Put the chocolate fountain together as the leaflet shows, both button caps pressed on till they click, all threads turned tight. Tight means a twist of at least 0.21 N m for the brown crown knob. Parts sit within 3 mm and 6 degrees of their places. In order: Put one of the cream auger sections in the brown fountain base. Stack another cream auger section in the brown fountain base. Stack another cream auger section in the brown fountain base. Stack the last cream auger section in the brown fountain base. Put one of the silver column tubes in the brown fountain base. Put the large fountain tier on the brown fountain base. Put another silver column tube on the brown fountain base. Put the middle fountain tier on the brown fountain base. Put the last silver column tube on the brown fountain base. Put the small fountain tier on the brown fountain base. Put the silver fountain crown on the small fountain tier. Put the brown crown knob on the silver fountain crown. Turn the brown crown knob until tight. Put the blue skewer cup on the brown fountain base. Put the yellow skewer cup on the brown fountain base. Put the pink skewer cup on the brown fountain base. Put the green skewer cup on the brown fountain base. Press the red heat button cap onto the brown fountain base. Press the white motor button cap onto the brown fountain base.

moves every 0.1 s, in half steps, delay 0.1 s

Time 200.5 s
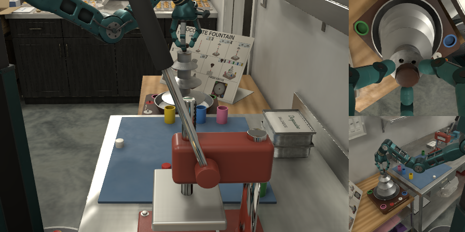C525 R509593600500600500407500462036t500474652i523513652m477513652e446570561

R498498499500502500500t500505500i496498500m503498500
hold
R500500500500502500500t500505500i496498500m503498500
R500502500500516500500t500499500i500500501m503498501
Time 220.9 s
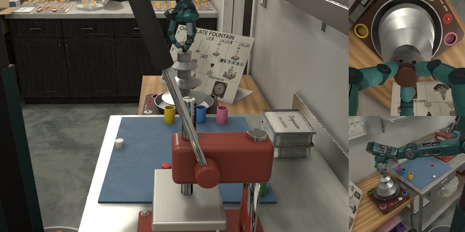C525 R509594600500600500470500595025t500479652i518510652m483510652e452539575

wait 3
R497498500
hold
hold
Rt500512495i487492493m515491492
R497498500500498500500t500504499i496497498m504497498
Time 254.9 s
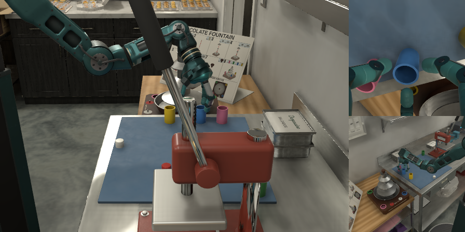C525 R521629539514599501441507581046t500469653i527516652m473516652e442586530

hold
hold
R500500500
hold
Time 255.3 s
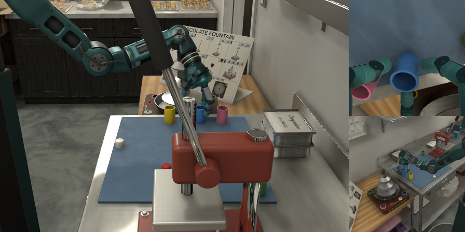C525 R521631539514599502441507581046t500469653i527516652m473516652e441586530

Rt500503500i498499500m502499500
Rt500505500i496498500m504498500
Rt500505500
Rt500505500i496498500m504498500
Rt500505500i496498500m504498500
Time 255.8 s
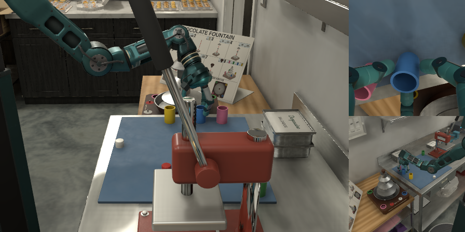C525 R521631539514599502441507581038t500474653i524514652m476514652e441586530

Rt500505500i496498500m504498500
Rt500505500i496498500m504498500
Rt500502499i497498499m503498499
Rt500505497i493496497m507496497
Rt500509496i489494495m511493495
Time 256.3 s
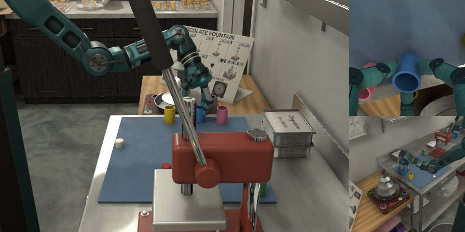C525 R521631539514599502441507581032t500477653i521512653m478513653e441586530

R500498500t500509496i489494495m511494495
R500486500
R496474505500498500500
R480470520500496500500
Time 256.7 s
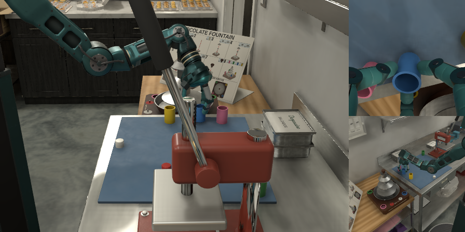C525 R521629539514599502441507581030t500478652i521512652m479512652e441586530

R460478537500492500500
R439486556499484502500
R426492568499476502500
R419498573500470503500
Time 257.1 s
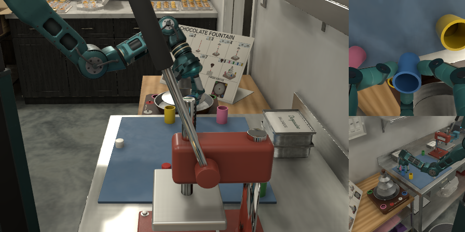C525 R509625550514599503432507573030t500478652i521512652m479512652e434590533

R418506572502466501500
R416516567502466501500
R414528563500466500500
R421540556500468500500
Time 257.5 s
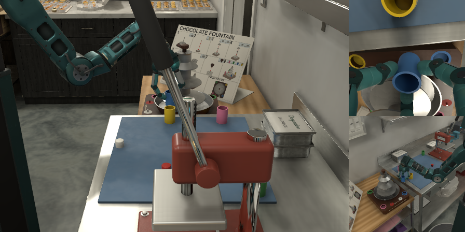C525 R494627562512599506419507558030t500478652i521512652m479512652e424595534

R429550549500470500500
R449548535502478501500
R468542522502488501500
R487538510502494501500
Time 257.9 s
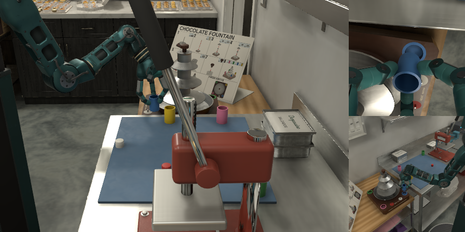C525 R481637572511599508409507541030t500478652i521512652m479512652e413601532

R495536503
R500522500
hold
hold
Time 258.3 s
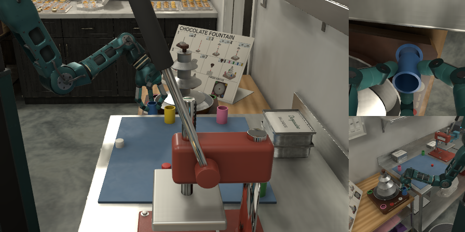C525 R480643573511599508409507540030t500478652i521512652m479512652e410601531

hold
R503504497499500502500
R505508497499500504500
R505512497
R503516500
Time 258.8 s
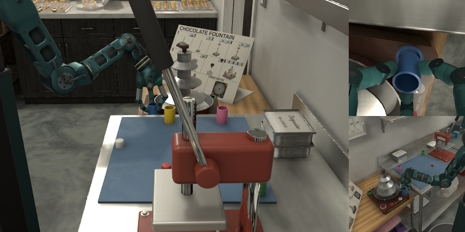C525 R480644572509599508408505540030t500478652i521512652m479512652e411601531

R500520500
R500520500
R498518499
R500516500
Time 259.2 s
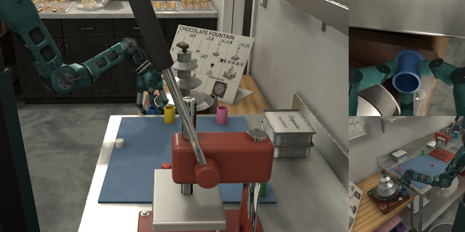C525 R480648572509599508408505540030t500478652i521512652m479512652e411601531

R500510500
hold
R500500500
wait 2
Rt500505498i492496496m508496496
R500500500500502500500t500502499i497498499m503499499
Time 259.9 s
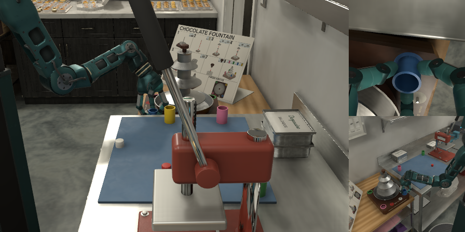C525 R480649572509599508408505540030t500478652i521512652m479512652e411601531

Rt500499500i501500500m499500500
Rt500499500i501501500m499501500
Rt500498500i502501500m498501500
Rt500498500i502501500m498501500
Rt500495500i504502500m496502500
Rt500495500m497502500
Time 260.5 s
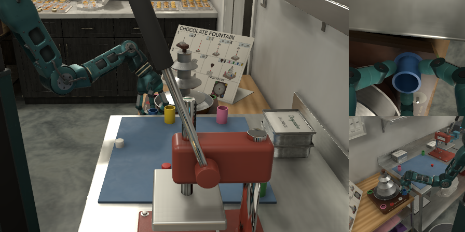C525 R480649572509599508409505541036t500475652i523513652m476514652e411601531

Rm498501500
R500490500t500497500i502501500m498501500
R500470500
R501452496
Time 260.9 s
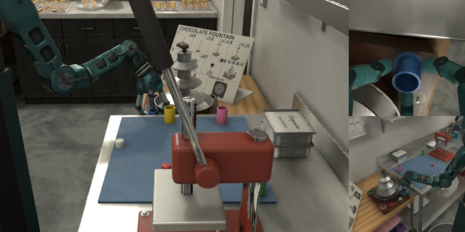C525 R480649572509599508409505541044t500470652i526515652m474515652e411601531

R506446487501500498500
R515444471503502497500
R527440447504502495500
R535440425507502492500
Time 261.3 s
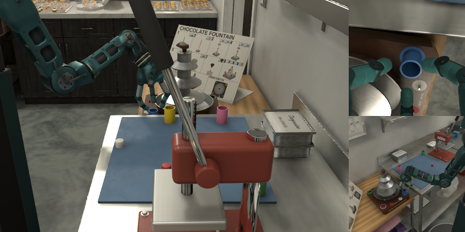C525 R482637568511599509409506541046t500469652i527515652m473516652e412601529

R539442412506500490500
R537448408506500490500
R535456407505498491500
R530470415504498493500
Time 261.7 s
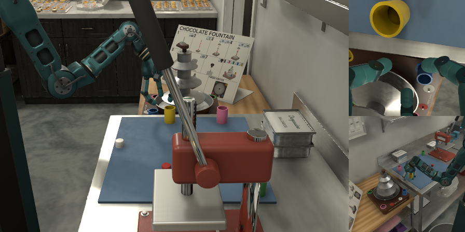C525 R490625550517597514410510542046t500469652i527515652m473516652e413602522

R525488434502498494500
R517500456
R507504480
R501502496498500499500
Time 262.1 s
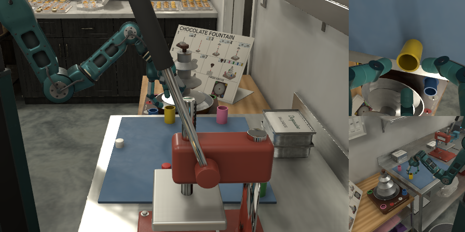C525 R495622538520597516410512541046t500469652i527515652m473516652e413603518

hold
hold
hold
R502512501
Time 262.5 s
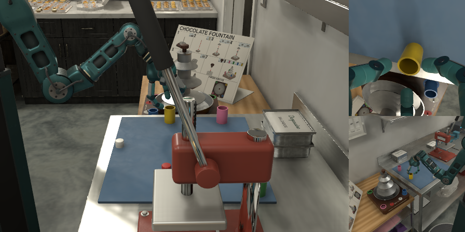C525 R495623538521597515410513541046t500469652i527515652m473516652e413603518

R502524501
R500534503
R499534502
R500528500
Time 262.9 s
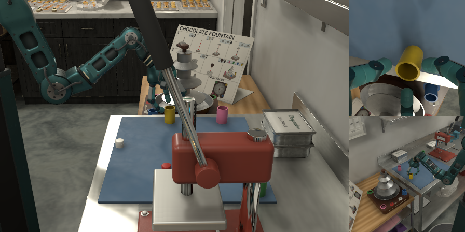C525 R495627538521597515410513541046t500469652i527515652m473516652e412603518

R501518498
R500510500
hold
hold
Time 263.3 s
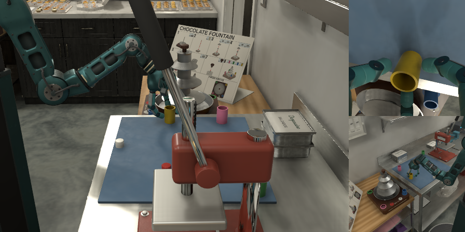C525 R495631538521597515410513541046t500469652i527515652m473516652e410604517

R500500500500498500500
hold
hold
Rt500503500i498499500m502499500
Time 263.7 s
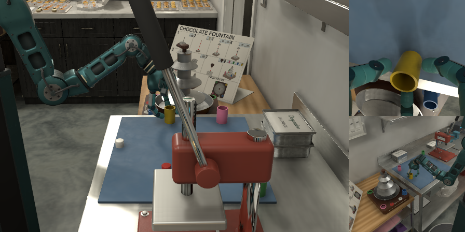C525 R495631538521597515409513540046t500469652i527515652m473516652e410604517

Rt500505500i496498500m504498500
hold
Rt500505500i496498500m504498500
Rt500505500i496498500m504498500
Rt500505500i496498500m504498500
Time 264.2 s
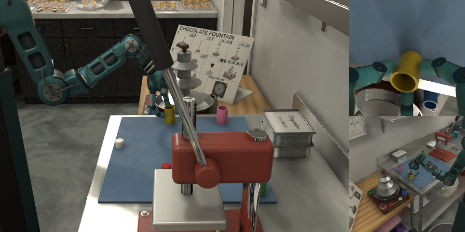C525 R495631538521597515409513540036t500475652i523513652m477513652e410604517

Rt500502500i496498500m504497500
Rt500502499i497498499m504498499
Rt500506497i493496496m508496496
Rt500509496i489493494m511493494
R500498500
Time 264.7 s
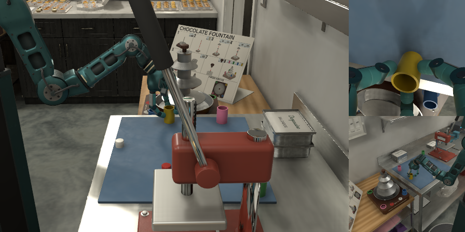C525 R495631538521597515409513540031t500477652i521512652m479512652e410604517

R500484500
R505470504m510494496
R521466518500502500500
R538468535500506500500
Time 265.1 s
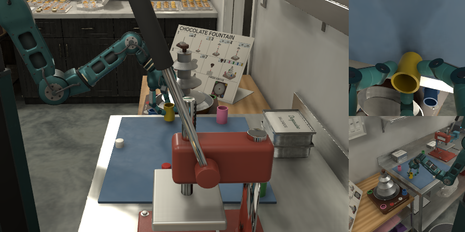C525 R495628538521597516409513540031t500477652i521512652m479512652e411604518

R558470552500508500500
R572470564500508500500
R579470568500508500500
R580468566500508500500
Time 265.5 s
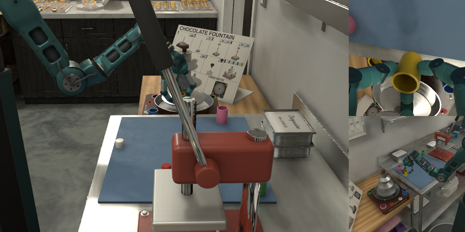C525 R509621550521597514412513545031t500477652i521512652m479512652e428595528

R580464563500506500500
R578460562501504498500
R575460559500504497500
R569462554
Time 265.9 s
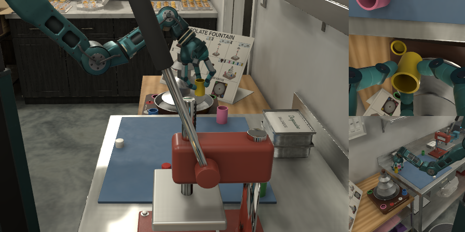C525 R523615561521597513413512548031t500477652i521512652m479512652e440585535

R553468543
R535478530
R515490513
R506496502
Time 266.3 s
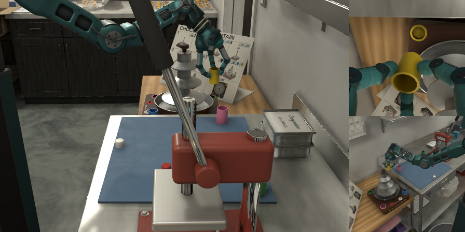C525 R535608571522597513414513549031t500477652i521512652m479512652e451570543

hold
hold
hold
R500508500e500508500
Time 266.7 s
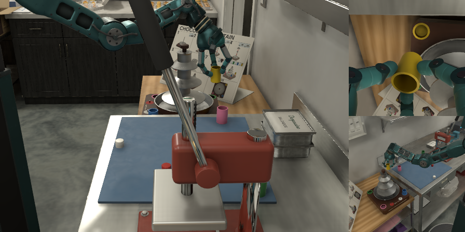C525 R536608571522597513414513549031t500477652i521512652m479512652e451570543

R498520499e500522500
R498536499e500536500
R500548500e500544500
R500554500e498546499
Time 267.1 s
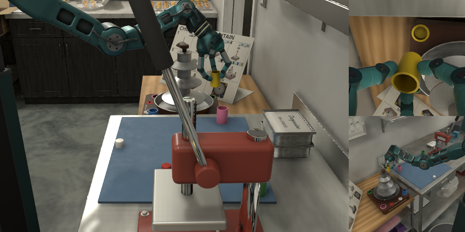C525 R535614571522597513414513549031t500477652i521512652m479512652e450574543

R500548500e498544499
R500542500e500542500
R500540500e500542500
R500542500e500542500
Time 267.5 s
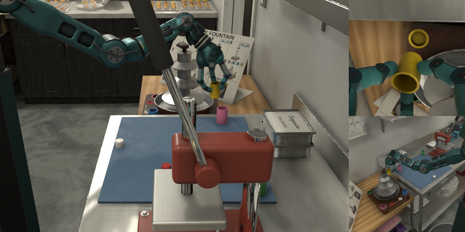C525 R535625571522597513414513549031t500477652i521512652m479512652e450586543

R500540500e500542500
R500542500e500542500
R500540500e500542500
R498540499e500542500
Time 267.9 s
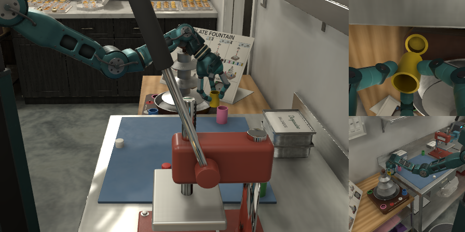C525 R536633571522597513414513549031t500477652i521512652m479512652e450593543

R498530499e502538501
R500518500e503528500
hold
Ri490493496
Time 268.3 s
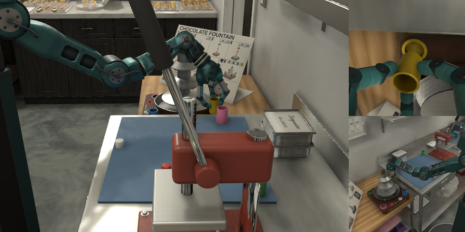C525 R536638571522597513414513549031t500477652i521512652m479512652e451601543

hold
Ri490493496
Ri490493496
R497494497i490493496
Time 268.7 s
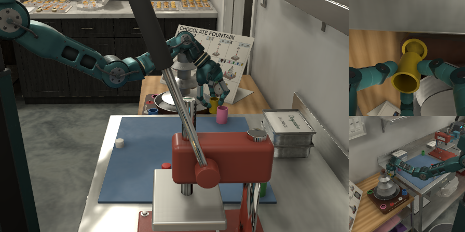C525 R536638571522597513414513549031t500477652i521512652m479512652e451600543

R495486493500498503500i490493495
R497494495i490493495
R502514501500502500500i490493495
R502530504i491493495
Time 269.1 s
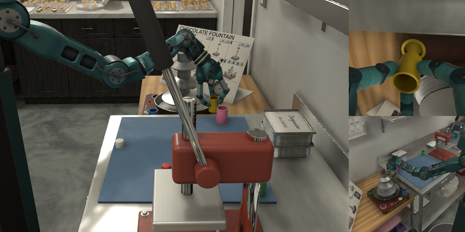C525 R535637570521597513414512549031t500477652i521512652m479512652e451600542

R502534504i491493495
R500528500i491493495
Ri491493496
R500502500501500498500i491493496
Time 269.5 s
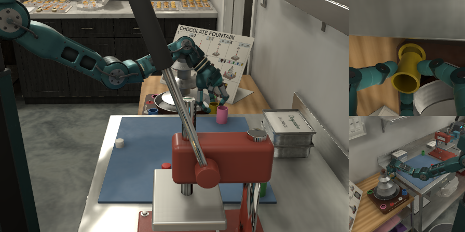C525 R535643571522597513414513550031t500477652i521512652m479512652e450601542

Ri491493496
R500500500i490493496
R503500500499500502500i490493496
R506502500496500505500i490493495
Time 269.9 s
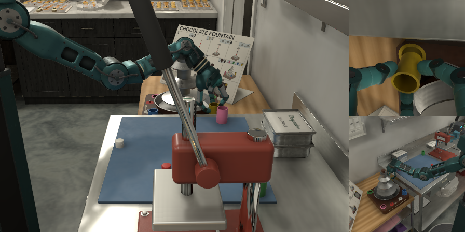C525 R535643571522597513414513550031t500477652i521512652m479512652e450602542

R506506500496500505500i490493495
R503514500i490493495
R500518500i491493495
R500520500i491493495
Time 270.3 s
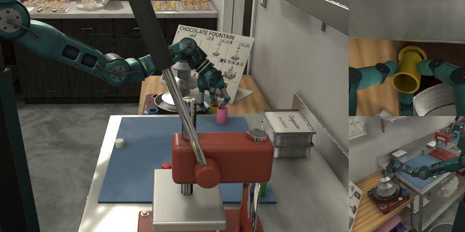C525 R536645571520597511414512549031t500477652i521512652m479512652e451599543

R500520500i491493495
R500518500i491493496m509494496
R500514500i491493496m509493496
R500506500i491493496m509493496
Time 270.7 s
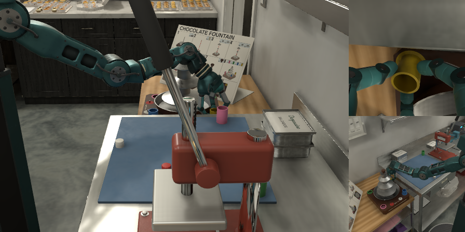C525 R536649571520597511414512549031t500477652i521512652m479512652e451600543

Ri491492496m509493496
Ri491492496m509493496
Ri491493496m509494496
Rt500504499i496496498m504497498
Rt500499500i500500499m500500501
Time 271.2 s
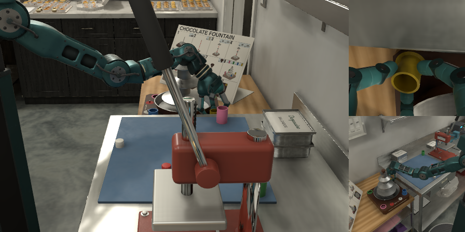C525 R536649571520597511414512549031t500477652i521512652m479512652e451600543

Ri501501500m499500500
Rt500498500i501501500m499501500
Rt500498500i502501500m498501499
Rt500497500i503502500m497502500
Rt500497500i503502500m497502500
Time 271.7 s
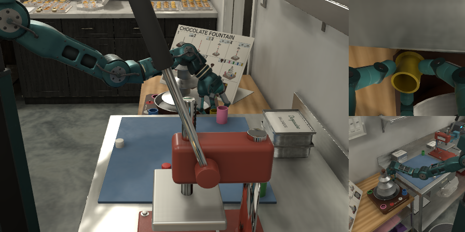C525 R536649571520597511414512549036t500474652i523513652m477513652e451600543

Rt500497500m498501500
R500492500t500496500i502501500m498501500
R500474500i502501500
R500456497
